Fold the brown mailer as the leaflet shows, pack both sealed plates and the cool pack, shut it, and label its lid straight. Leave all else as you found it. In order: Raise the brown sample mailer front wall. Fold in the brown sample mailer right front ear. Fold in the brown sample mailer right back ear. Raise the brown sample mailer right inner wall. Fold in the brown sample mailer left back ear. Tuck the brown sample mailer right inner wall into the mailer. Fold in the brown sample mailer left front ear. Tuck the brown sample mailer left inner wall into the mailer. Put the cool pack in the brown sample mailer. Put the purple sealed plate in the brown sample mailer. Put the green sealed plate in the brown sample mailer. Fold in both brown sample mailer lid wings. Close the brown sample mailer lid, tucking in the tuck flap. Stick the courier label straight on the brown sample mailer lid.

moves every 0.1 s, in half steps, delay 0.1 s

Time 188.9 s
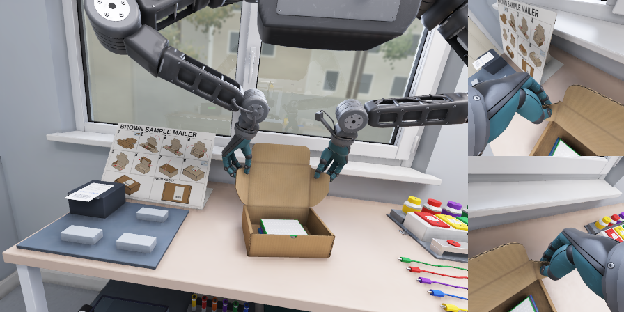C516 R577557414459591501572532562004t514535624i521552625m504556625r487562622e662482370 L514557407540591510584468456001t515461622i521448623m504443624r488439622e436469375

R489498491498536495500t501500500 L512500495499464506500
R489498491498536495500i500501500m500499499r500498499 L512500495500464504500
R488498493500532496500 L511500497498468503500t501491497
R487500495500526496500 L511502497498472503500r500503499
R485504489500518500500 L513506493500480500500
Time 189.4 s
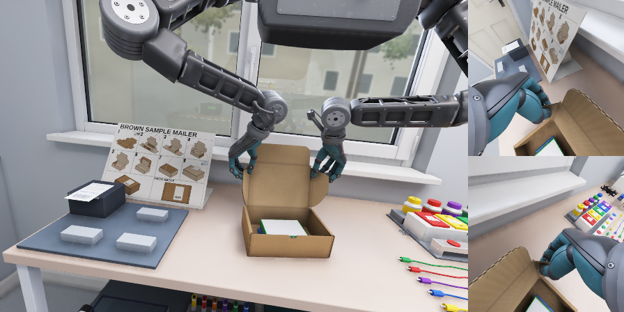C516 R576557412466593513590528534005t515535624i521553625m504557625r487563622e650486363 L516557405530593520595472487000t515461622i520448623m504444624r488440622e448472365

R483508486499510506500t500501501i500504501m501500500r501494499 L516510488500488496500
R484506484498506508500i500504500r501493499 L520508488500494491500
R485502489498502508500t500501500 L518506492500498491500
R490500494r500495500 Lt501493498i500506498
hold
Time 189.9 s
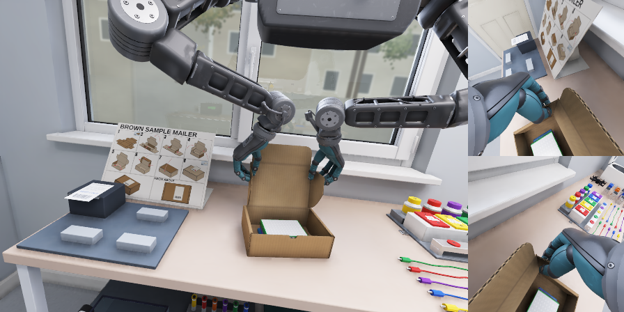C516 R572558409465592516592530524008t515536625i521558625m504558626r488558622e646487360 L519557403530592524595470498000t515460622i520446623m504444623r488443621e452472362

Rm500498499 Lt500493498i500506498m500501500
R502500501500500500500 L500500500500500500500i500507498
Ri501499500m499498499r500498499
R500500500
Ri500499500r500499499 Lt500492497i500508497m500503499
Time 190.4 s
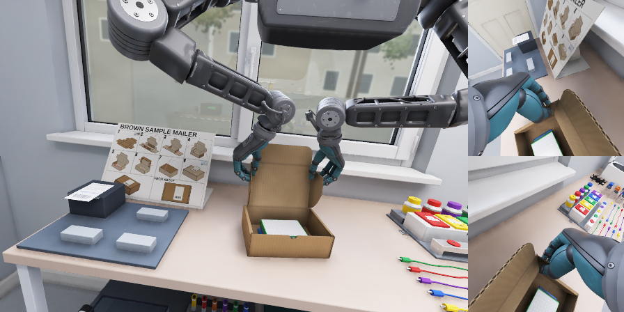C516 R573558409465592516592530524007t515536624i521558625m504558625r487557622e646486360 L519557403529592524595470499000t515460623i521446624m504444624r488443621e452472362

Rm500498500
R494500499499500502500r501499499 L508504502499502497500t500494498i500506498
R483500497499500506500 L521506503499502493500i499504499m501502500
R477502496498500508500r501499499 L531508501501502489500t499495499
R482502495r500501500 L525508500500502491500t498496499m500500501
Ri500494499m501497499 Lt497497499i500507498m500499500
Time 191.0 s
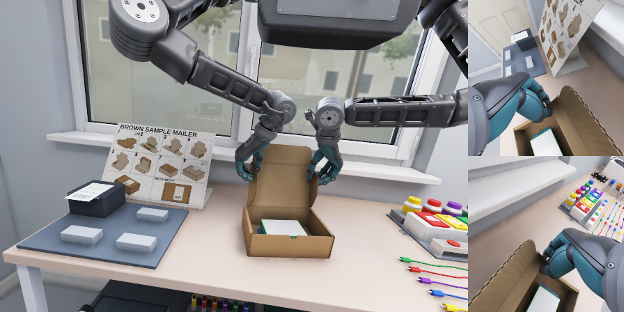C516 R571558409463592516592533523009t515536624i521562626m503558626r488556621e645486359 L521557403532592525595467499001t517461623i521443625m504445624r488443621e453473362

Ri500492498 Lt496499499i500507498m500499500
Ri500491498 Lt496500500i500506498
Ri499490497m500498499 Lt497500500
Ri499489497 L511506501i500508498
Ri499488497m500499499
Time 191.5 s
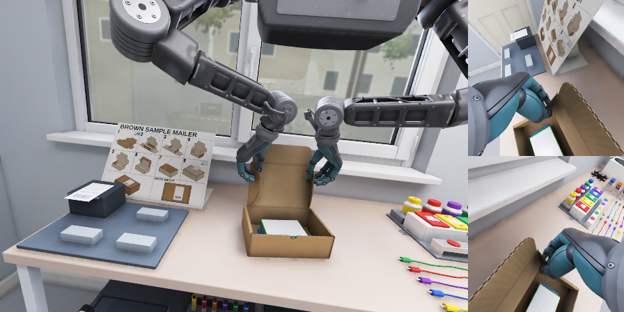C516 R570558408463592516592533523009t515536624i522563627m504557625r488557621e645487359 L522557403533591524594467499005t515463624i521441626m504444624r488443621e453473362

Ri499487496
Rt500496500i499491496m500504499r500505500 L508506502500504496500i499507498
R504502509499484502500t500484500i499506498m500515500r500512500 L495504509501516498500t500499500i499503499
R519500520501468498500t500473500i499515498m500529501r500526501 L479502518502532501500t500501500i500499500m500499500r500499500
R527486529504458497500t500470500i499529498m500532501r500531500 L469488526503544504500t500503500i500496500m500497500r500497500
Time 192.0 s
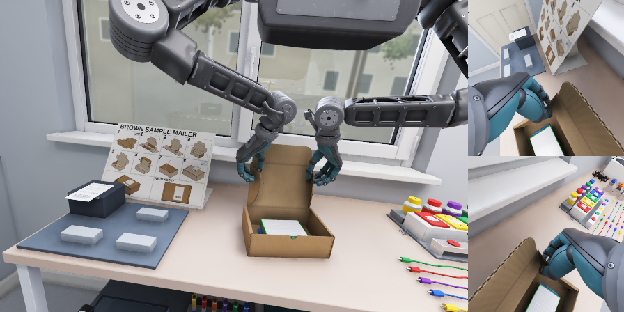C516 R571558409462591514591533526015t515532624i521562626m504561624r488562621e646486360 L521557403534591523594466495005t515463624i521441626m504444624r488443621e451473363

R531470531504454497500i500527499r500523500 L467470527503548504500t500506500i501493500m500495500r500495500
R527450522502456501500i500517501e571474537 L477450524504548500500t500514501i500486500m500485501r500488500
R523434508502460505500t500496500i501505501e572464531 L488436521506544497500t500525501i500477500m500477501r500475501
R537450475501472503500r500501500e574446516 L495446518511544501500t500530500i499475500m500473501r500470501
R554484441500482500500 L496470511515544506500i500481499m500482500
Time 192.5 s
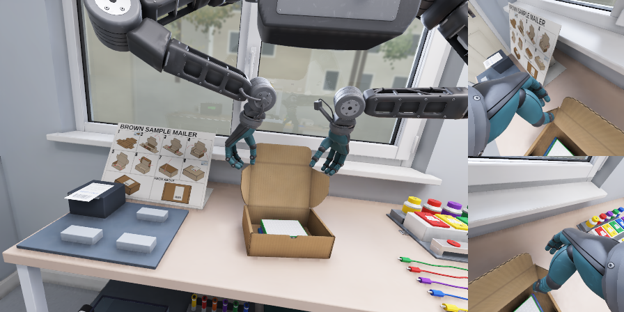C516 R577547414459591501573532560076t515502624i520593625m504592625r488592622e663481369 L515548409539591511585469457033t515476625i521427626m504429625r488430621e435466374

R548510431500476496500 L498488508518544508500m500487499
R528522442502462492500 L496494507519544511500m500494500
R508526456503454490500 L495494509519544511500i500499500
R502528464504452489500 L495494509520542509500
R494526469501452489500 L495496509520542509500
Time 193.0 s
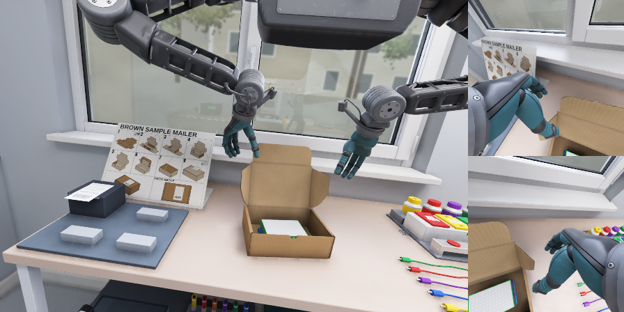C516 R587549399465593491554528579076t515501624i521592625m504592625r488593622e675468370 L514543411536593509561484422076t515499624i521408625m504408625r488407622e427462382

R493526471501452489500 L495496509519544511500
R495528472503454490500 L496494507519544511500
R494528469503454490500e500510512 L496494507520544509500
R492526468501452489500e498512512 L496494507520544509500
R493526471501452489500e497510510 L495494509519542511500
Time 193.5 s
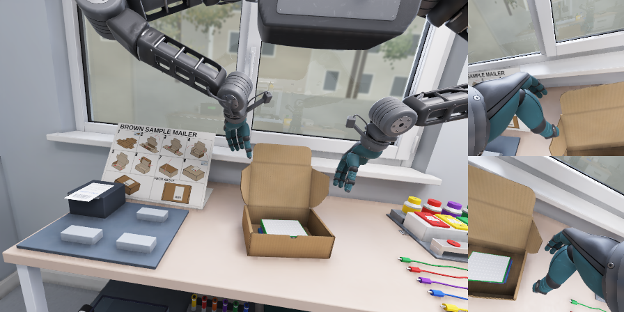C516 R586556391481596481517522596076t515501624i521592625m504592625r488593622e676470372 L512542413532594513525504403076t514499624i521408625m504408626r488407622e422458390

R491526470501452489500e495510509 L495494509519542511500
R492526468501452489500 L496494507517544510500
R492528468503452490500 L496494507517544510500
R494528469503454490500 L496494507520544509500
R485536473500462491500 L505496507521544507500
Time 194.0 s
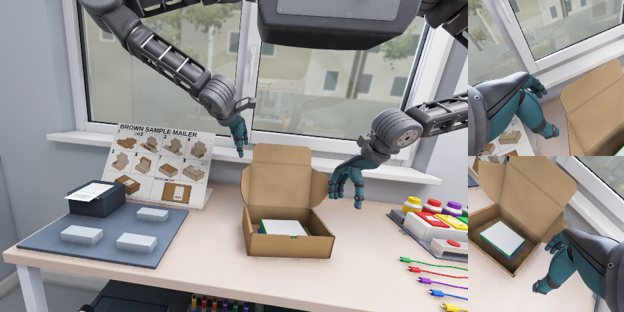C516 R585564382500598479475520595076t515501624i521592625m504592625r488593622e674473375 L511540416529594517484522404076t514499624i521408625m504408626r488407622e417452399

R475548479501472494500 L519496511519542506500
R471552486500484496500 L544500511514534499500
R472550493 L569502508510526494500
R480534498500500500500 L576504508507518492500
L570504507505512491500
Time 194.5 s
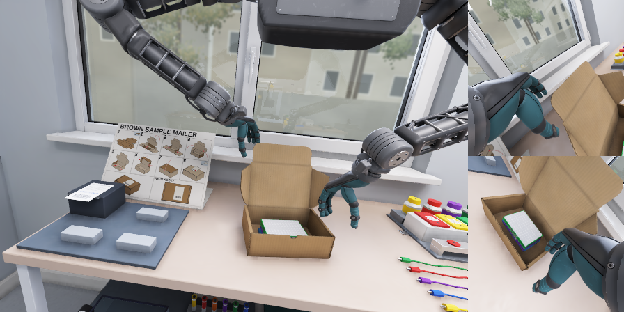C516 R579576378510598481456521587076t515501624i521592625m504592625r488593622e666481374 L519540418533592521452535420076t514499624i521408625m504408626r488407622e417454402

L545504505502508492500
R502500501
L501500503
hold
hold
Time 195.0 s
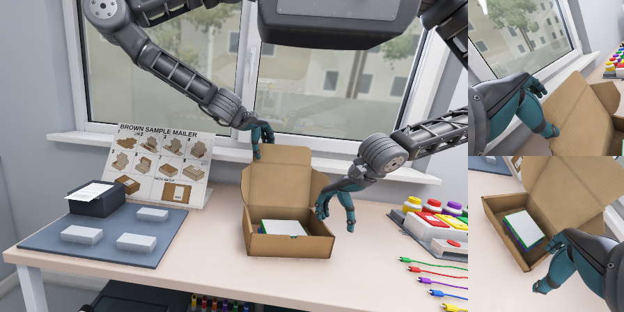C516 R578577377510598481456521587076t515501624i521592625m504592625r488593622e665482374 L530540420539590520449539424076t515499624i521408625m504408626r488407622e420460399

R497506494500502500500 L501514498509506496500
R493514484500506500500 L505532496521514491500
R491518479500508500500e484512496 L504534489531514490500
R493516480500508500500 L502522485536512493500
R497514485 L498512483538514494500
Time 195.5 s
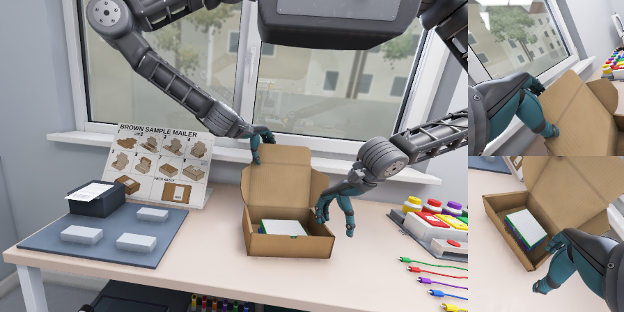C516 R577580375509598482459521589076t515501624i521592625m504593625r488593622e663483373 L531545419545584530446552434076t515499624i521408625m504408626r488407622e423464399

L499508481536516493500t500500501
R500512491496500500500m502498502 L498508478538516494500
L498510478539516496500
Rm503498503 L497512480539516499500t497498500i501504501
L498516483540516502500i501506501r500506500
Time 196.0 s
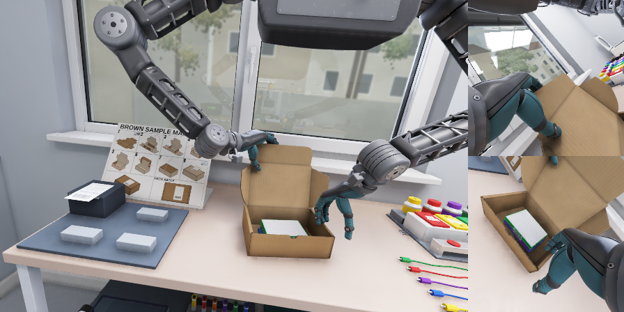C516 R576580374508598484461518590077t515501624i521592625m502594624r488593622e661484372 L531546415555567549443574464079t519500625i520404624m504408626r488407622e426470399

Rm503497503 L501520482541514505500t496494501i501509502m500502500e520528504
L502526480543512510500t497489501i501512502m500503500
Rm503497503 L502530480540512515500t498492501i501510502
Rm504498503 L504534481534512521500t499495500
L505534482531512526500t499502499i501504500
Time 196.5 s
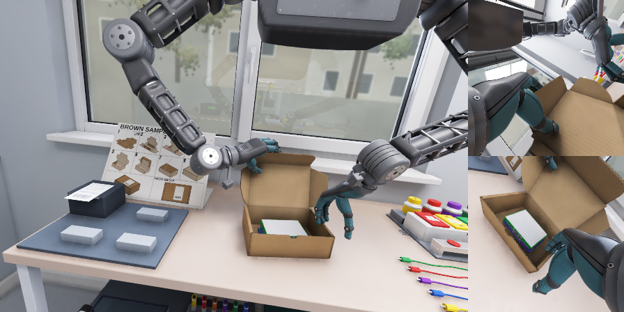C516 R576580375508598484462518591076t515501624i521592625m503593625r488593622e661484372 L532550410559550563437577499067t516491626i520408625m504410626r488413622e431476398

L507532483530510528500t499506499i501502500m500499500
L506524490521506521500t499508500i502500500m500498500
L501512498507502508500t499509500
L495496504489498499500t499509500i502500500
L492482510474494490500t499508499
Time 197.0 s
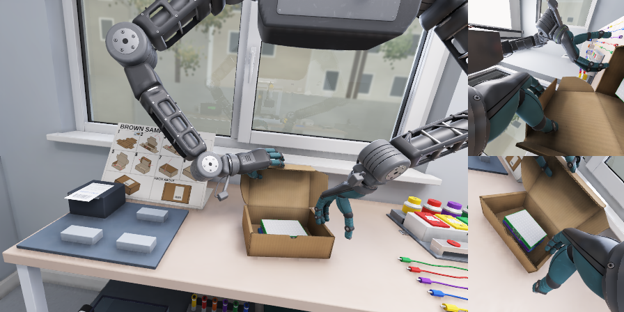C516 R577580375508598484462518591076t515501624i521592625m504593625r488593622e661484372 L534555407556546569426565518067t516491626i519408625m504409626r488413622e434478397

L490472513465490485500m500499500
R501510489 L489466515460488482500t499500500i501504501m499500500
R517498489 L489462512457486483500t500501500i501501501m500499500r500494500
R540482490m503497502 L487460511457484483500i501500500
R555458503503492506500 L484460512458482488500
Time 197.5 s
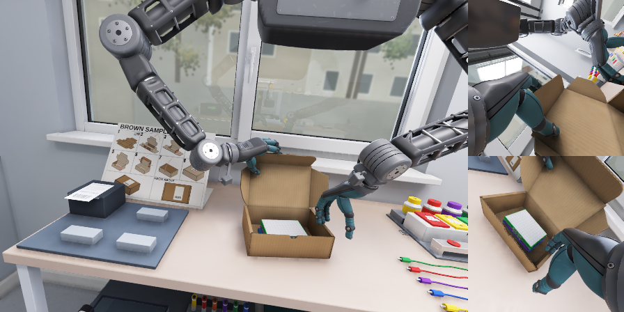C516 R578579374508598483461519590077t515501624i521592625m506593627r488593622e663483372 L531548409558558557435575489074t515498625i521409626m504408626r488412622e428473398

R554438523515486515500m498501499 L476460514460482494500
R536434534523480524500m497502498 L451472509465488497500e465448526
R513440542531476531500 L425488507474496497500i499500500
R502444545535474531500 L420500508477502496500
R500446541535474531500 L429508504473504494500
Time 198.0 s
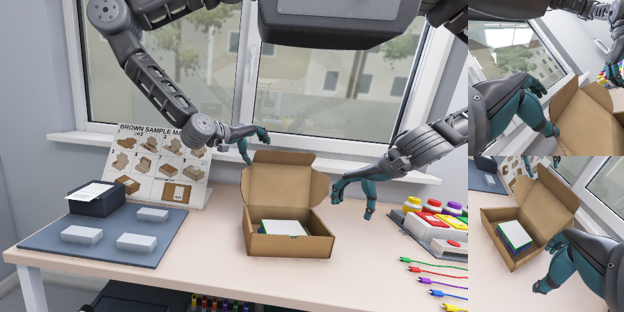C516 R588565381494600498448498585076t515501624i521592625m504592626r488593622e679468377 L520541411556572542443570456076t515499625i521408625m504408626r488407622e419460404

R502446542534474533500 L456516505467502493500
R501448547534474533500 L482522504463502496500
R501448547534472533500 L497518501474502497500
R499450552532472534500
R490464568516474532500
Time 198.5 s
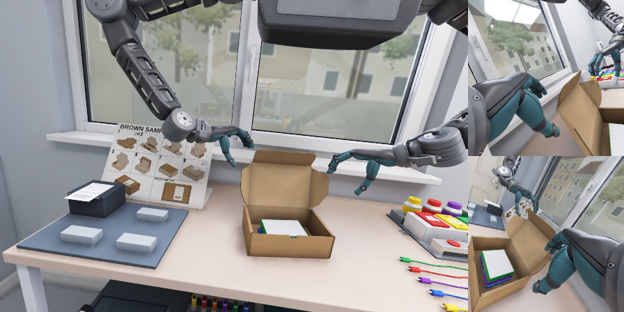C516 R587550393463590524436457563076t515501624i521592625m504592626r488593622e687459385 L510545411560578520445558440076t515499625i521408625m504408626r488407622e416453410

R481480588500478530500
R475494589487482523500
R478502577482486515500
R485504547486494508500
hold
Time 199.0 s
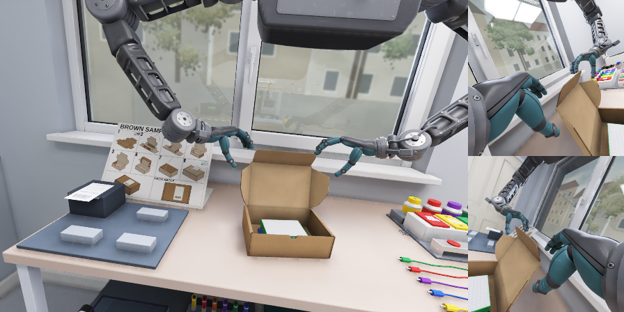C516 R581545413440579514437442552076t515501624i521592625m504592626r488593622e689458396 L510545411560578519445558440076t515499625i521408625m504408626r488407622e416453410

hold
R500500500
hold
hold
R485518494505506503500 L514516496504492500500
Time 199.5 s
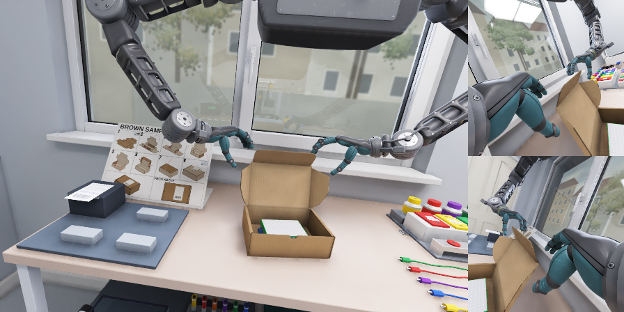C516 R581545416439578512438443553076t515501624i521592625m504592626r488593622e688458398 L510545411560578519445558440076t515499625i521408625m504408626r488407622e416453410

R470532488510514503500 L527530492507484499500
R463522484508524498500 L535524490506476501500
R464506491504528493500 L536508497503474506500
R457500495500518496500 L543500497501482507500
R450498495498502499500 L547498499499498502500
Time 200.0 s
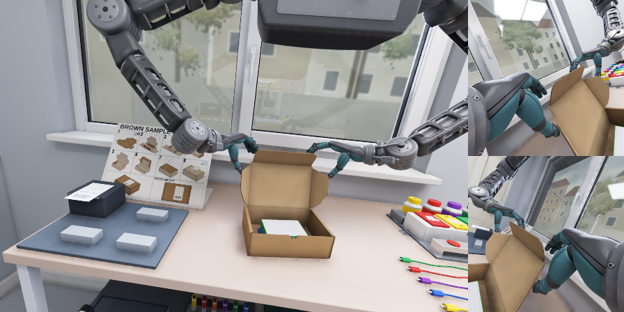C516 R574549414442578525446440559077t514501624i521592625m504592626r488593622e683468392 L517549411555577531453560435076t515499625i521408625m504408626r488407622e421462402

R458498497500484504500t501501500 L542498503500516496500
R470500500501474507500 L531500506500526491500t501498500
R483502502500480504500t503502500 L516500504501520494500
Rt503503501 Lt502497500
Rt504503501 Lt502496500
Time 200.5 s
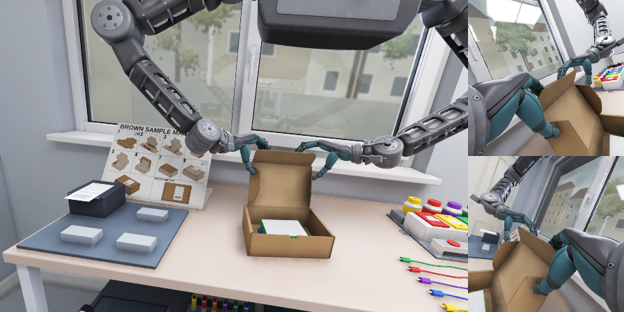C516 R565549413438576519441439553078t513500624i521592625m504592626r488593622e680472395 L526549411560576525448561440078t514501624i521408625m504408626r488407622e423465403

R501500498499500502500 L502500501
R500500500t504503501
Lt503495500
R498500499502498501500t504503500 L503500499501502498500
R498498492506488501500t504504500 L506500494505514498500
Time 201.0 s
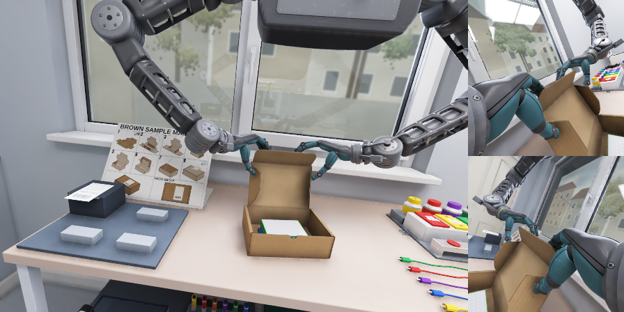C516 R564549413438576518440439553077t514500625i521592625m504592626r488593622e680472395 L526549410560576525448561440078t514501624i521408625m504408626r488407622e422465403

R496498482511474501500 L508498486512526500500t503495501
R498502476515470502500e502500542 L506500476515532502500
R498504467520472502500e498504545 L507504467520530502500
R498508455527476501500e494510536 L505508457526524503500
R501510445531480501500e490514517 L507512447530520503500
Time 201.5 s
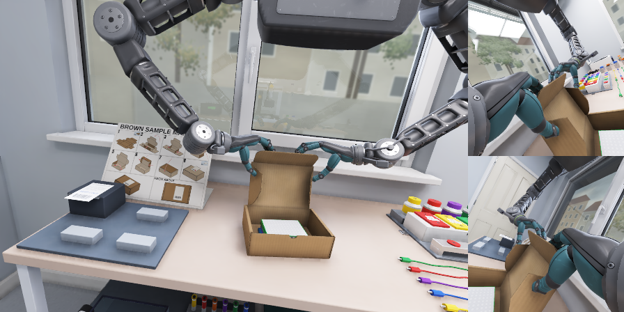C516 R564549407434574513432434532075t517502624i521592625m504592626r488593622e680472403 L528549405564574520436566460075t515498624i521408625m504408626r488407622e422465406

R501514441532482500500t500502500 L507514442533516502500t502498500
R501514441532482500500 L505514441533516502500t501499500
R500520443531478499500t499501500 L504520443530522503500
R501526445527474497500 L503528445527526506500t500499501
R501534448525472496500t499501501e479520521 L504536447526528507500
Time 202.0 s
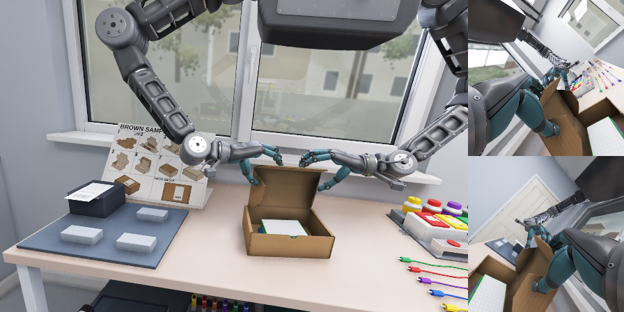C516 R564553393431569522429430499076t517502624i521593625m504592626r488593622e677476405 L529552391566569529430571492075t517498624i521408625m504408626r488407622e425470402

R503540449524472495500t498502501e476522526 L503542449523528508500t499499501
R506546453524474493500t498502501 L500546454524528511500t499499500
R510550457525474491500 L497552457525526512500i501500500
R512554463526476490500i501498501e478520515 L490554460526524515500t498499500
R514554471527480488500t500502500i500497501m500499500r500495500e480518512 L486556467526522515500t498499500
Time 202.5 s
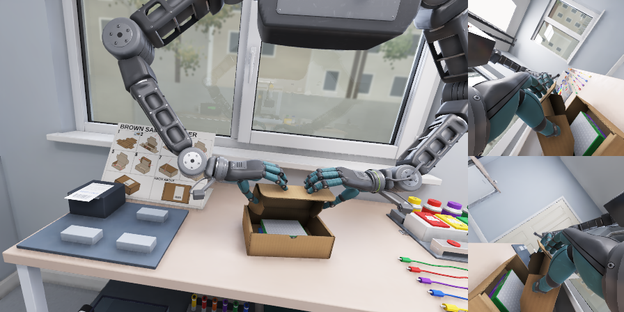C516 R566563379430568520430438466076t515502625i521593625m504592626r488593622e672481408 L529563378568568528426563525076t517498625i520406625m504408626r488407622e430475401

R514554478528482486500t500505500i500495501m500498500 L486558476527518517500i501503501
R514552483526484487500 L487554482525516516500
R508532490517492491500i500497500 L492534489515510511500
R504508497t499504500i500497500m500498500r500498500e498502503 L495510497t499499499i500504500m500503500
R507480504t499504500e512488516 L494482503
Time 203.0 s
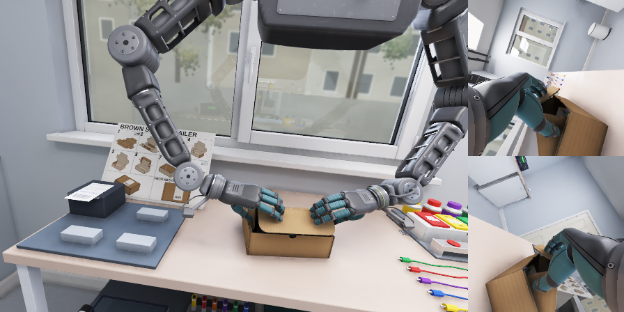C516 R569576374433570526431456443071t516505625i521589626m504591626r488588622e668485408 L526576371564570533425545549077t515498625i522407626m504406625r488407622e434479398

R508458511r500498500e525474516 L489460508i499503500
R510446510t500501500r500498500e536464509 L485446510t499500500i499502500m500502500e465462517
R515440511t500498500i500502500m500502500r500507500e541458505 L483440509t501501501e462458520
R524434514t500494499i500505499m500503499e545450505 L477434512m500499500
R531432515m500503499e545442505 L471430511i500499500
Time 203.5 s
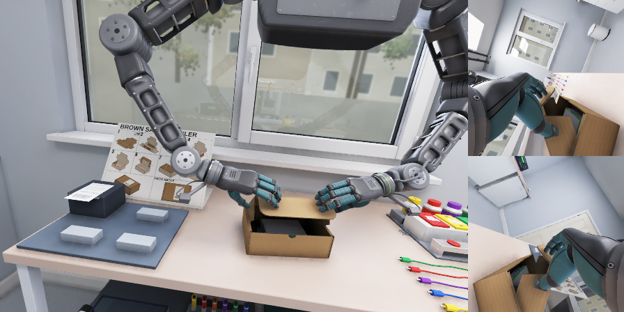C516 R572566376434570526430456443066t515507625i521588626m504589626r488587622e675478411 L523566373563570533425545549074t514498624i521409625m504409625r488407622e427472401

R529438514m500502500e539444504 L471438511
R524452511t500498500e529456502 L476450507i500498500
R512474507e515476502 L486472504
R503492502e504492500
hold
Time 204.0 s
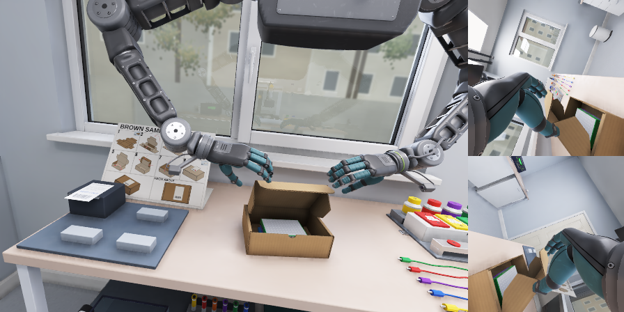C516 R578552379434570526430456443076t515501624i521592625m504593625r488593622e684465412 L516551375563570533425545548076t515499625i521408625m504408625r488407622e419459405

R500500500
R499498502497502501500t500506500i500493500m500494500r500494500 L498500503499498502500
R504494505491514500500t500512500i500487500m500488500r500488500 L484496516490490506500
R508488507483530497500t500512500i500487500m500488500 L469492531480478512500
R510484508477540496500t500501500i500499500m500499500 L463490541475472516500
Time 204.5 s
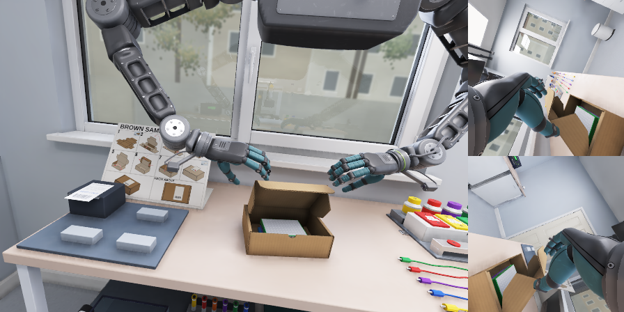C516 R579551380436572528427454450060t515509624i521583625m504585625r488585622e684465411 L514551378559574532421545542076t515498625i521408625m504408625r488407622e418458406

R510484510477542496500t500509500i500495500m500498500r500495500 L466492545472470517500
R512484511477542496500t500503500i500497500m500496500 L477500554471472518500
R510482510474542497500m500495500 L492506560469474522500
R510482510474542497500t500502500i500498500m500499500 L510516568467478523500
R509484512477540496500t501514498i500492499m500497499 L524522568467484523500
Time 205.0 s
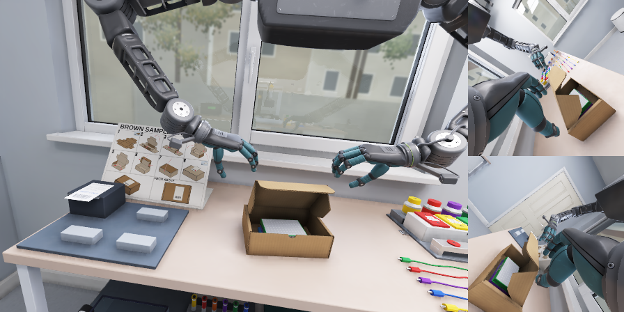C516 R582547383451581532414450494048t515515624i521577625m504579625r488578622e688460400 L507552392536590522407535508076t515499625i521408625m504408625r488407622e414449409

R507488508486528497500t500499500i500499500m500499500 L523516549478490515500
R504494505494514499500t500498500i500502500m500498500 L512508523489496508500
R500498500497508501500 L506506510494498503500
R501498503498506499500 L508504511495498504500
R502498501497506498500 L508506511495498504500
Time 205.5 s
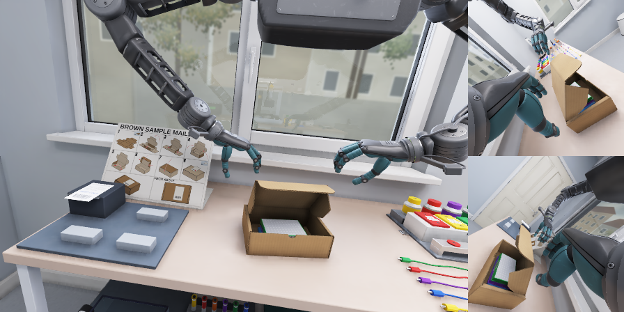C516 R584545384458585532414452515045t515517624i521577625m504577625r488578622e689458395 L511556401525596510403526497076t515498625i521408625m504408625r488407622e415450409

R502498501496506500500 L507506508496498503500
R502498501496506500500 L505506512496498503500
R501496503497506501500 L505506512495498504500e502506488
R501496503497506501500 L506506510494498506500e504506480
R502498501497506498500 L508504511495498504500e506506473
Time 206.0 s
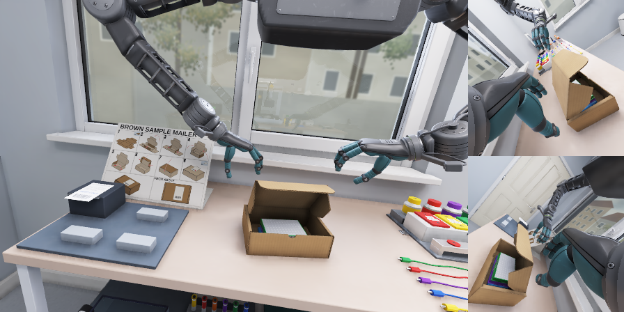C516 R584544385460586532415453522046t515517624i521577625m504577625r488578622e689457394 L513557404521598506403522494076t515498625i521408625m504408625r488407622e415452406

R502498501497506498500 L514500512494498499500e505510491
R502498501496506500500 L523498513496498495500e503518527
R501496503497506501500 L517500514496498500500e503518557
R501496503497506501500 L503508511494498506500e501512567
R501496503494510499500 L507514513493498508500e508518564
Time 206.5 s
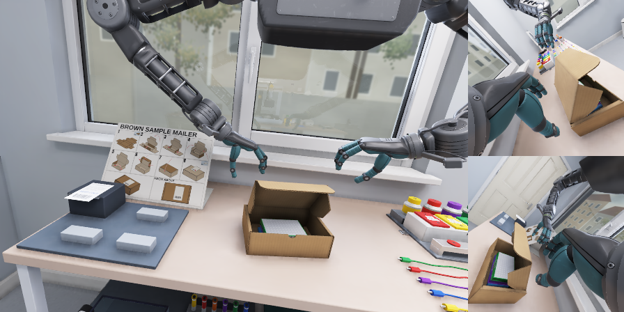C516 R585543385463587531416454528046t515517624i521577625m504577625r488578622e689457394 L516558407520598501402520491076t515498625i521408625m504408625r488407622e416455409

R504496505492514498500 L520518518491498509500e517530560
R507494504490516497500 L531520518489498508500
R504492505489518499500 L531520518489498508500
R502492505489520499500 L536522518489498508500
R500492509485528498500 L557532518488500509500e554556576
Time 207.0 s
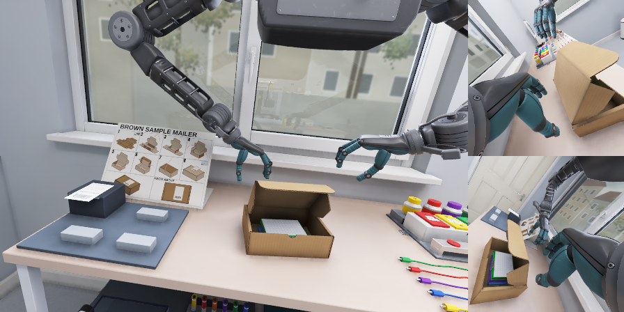C516 R586542386468590528420458543046t515517624i521577625m504577625r488578622e689456392 L521563411512599494401511488076t515498625i521408625m504408625r488407622e421462425

R495490509481538496500 L577544513487502511500e582570599
R487494507480544496500 L584552510489502512500e602568605
R474500502481546494500 L577554506489502512500e614556603
R463506497483546493500 L563556498492500510500e602544571
R455508495486546492500 L548558492495500504500e581540531
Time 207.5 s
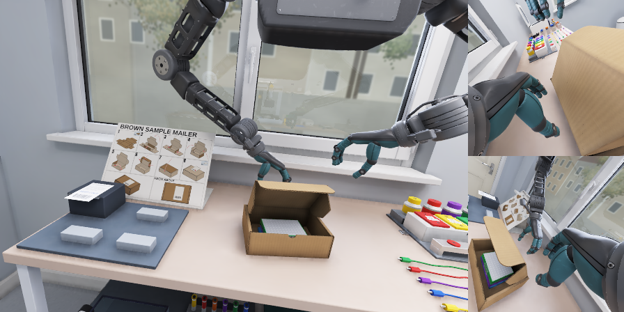C516 R582541387481596522442471576046t515517624i521577625m504577625r488578622e685462388 L540577414502599484401500489076t515498625i521408625m504408625r488407622e443479449

R450510491484546491500 L530558483e558536503
R447510493484546491500 L520552484e537532486
R437512494486546492500 L510530490500500500500e518518485
R423512494488544493500
R408510497491534495500
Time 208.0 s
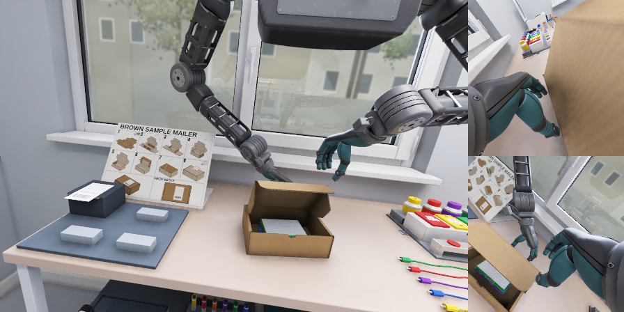C516 R568544385496599513478486597046t515517624i521577625m504577625r488578622e666482376 L546589411501598483401499489076t515498625i521408625m504408625r488407622e457487451

R401510497495524497500 L500500500
R408508497498516499500
R426504498499510502500
R459502500
hold
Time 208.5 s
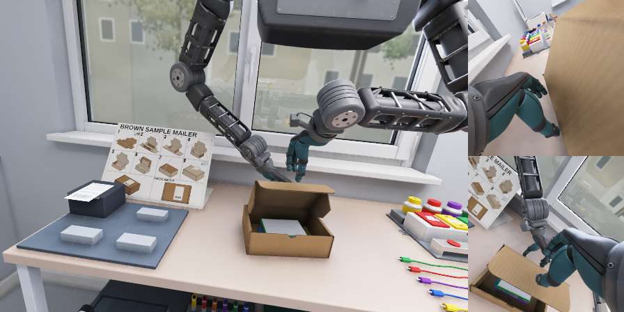C516 R546546384500599510496490599046t515517624i521577625m504577625r488578622e639493366 L546589411501598483401499489076t515498625i521408625m504408625r488407622e457487451

R500500500500500500500
hold
R498502499 L498500499
R499520493e496506507 L497504496
R498540487 L497508494
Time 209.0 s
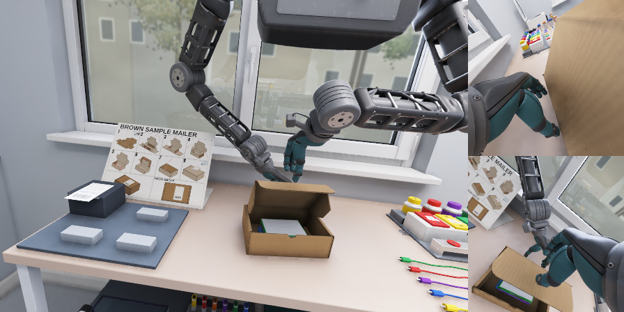C516 R545547384500599510496490599046t515517624i521577625m504577625r488578622e637493365 L546589411501598483401499489076t515498625i521408625m504408625r488407622e457487451

R497546480
R499546472502500501500
R501548473
R500546479507500499500 Lt500500499
R500538488519500499500
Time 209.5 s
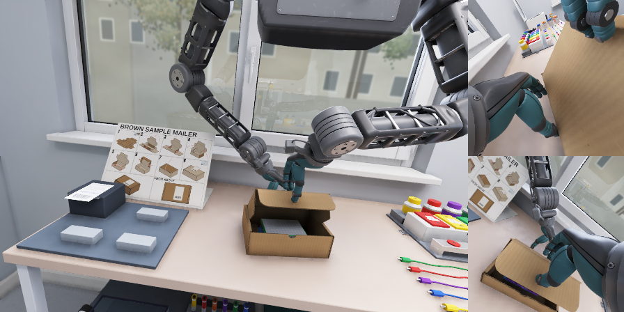C516 R545559378499599512496488599046t515516624i521577625m504577625r488578622e634494365 L546590410501598483401499489076t515498625i521408625m504408625r488407622e457488450

R500532496530500500500
R500532509530500503500
R499534522521500503500
R500536537500500500500 Lt501501501
R500534541482500499500t501503500
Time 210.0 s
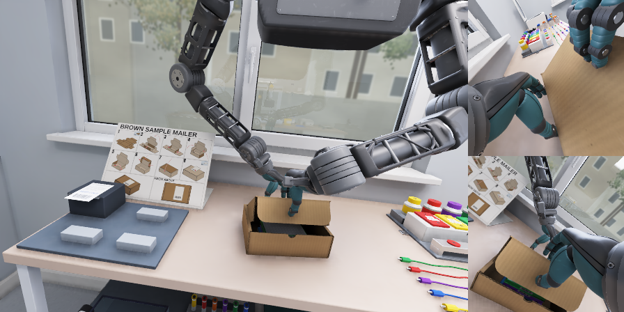C516 R545568380498595531496469595049t515514624i521577625m504577625r488578622e627496366 L546590410501598483401499489076t514498624i521408625m504408625r488407622e457488450

R500520532483500497500t501505500 Li501500500
R501510514494500499500
R500512500509500500500t500507500
R501520494518500501500t501508500 L499500497t503500500
R500524488521500500500t500509500
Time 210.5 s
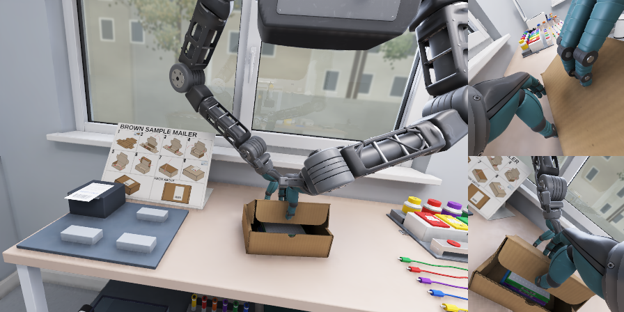C516 R545573383499596527496473596050t515513624i521577625m504577625r488578622e628497368 L546590411501599483401499489076t514499625i521408625m504408625r488407622e457488450

R501524487521500500500t501505500i500498500m500498500r500494500
R501524487518500501500t501507499i500495499m500496499
R501522487515500502500 Lt503501500
R500514491i500495500r500499500
Lt503501500
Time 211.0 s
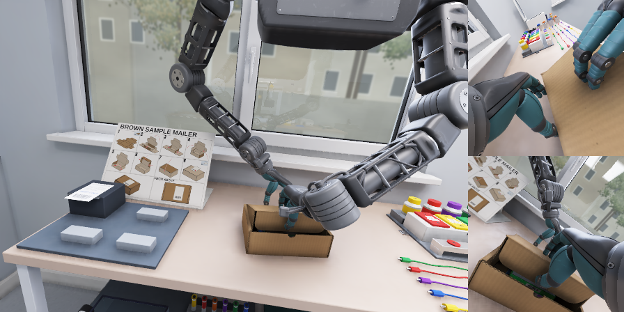C516 R545578380498590543496457590049t515514624i521577625m504578625r488574622e618497367 L545590411501599483401499489076t515499625i521408625m504408625r488407622e457488450

Ri500497500 Lt503501499
Lt503500499
hold
R500500496485500498500
R499496493473500499500e534500505
R502494492466500499500i500496500
